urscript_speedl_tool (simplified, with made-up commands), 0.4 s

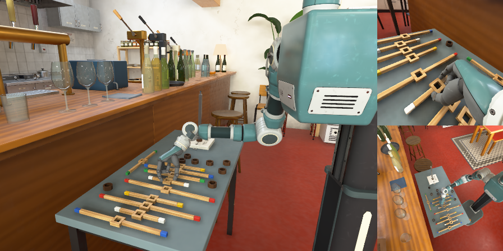R -80 469 842, 4 91 -42, -99 -3 -15, 22, tips 16 21 124, 15 71 125, 7 43 72, -10 40 64, -21 39 58. Base. Camera 1215, 0 28 96, 100 -1 0

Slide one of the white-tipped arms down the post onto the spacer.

speedl(in_tool([0.010, 0.001, -0.023, 0.00, 0.00, 0.00]), a=5)
rq_move(239)
set_thumb([-0.001, 0.009, -0.001])
set_index([0.001, -0.008, -0.001])
set_middle([0.000, 0.000, -0.007])
set_ring([0.000, 0.000, -0.008])
set_little([0.001, 0.001, -0.004])
set_base([0.000, 0.000, 0.000])
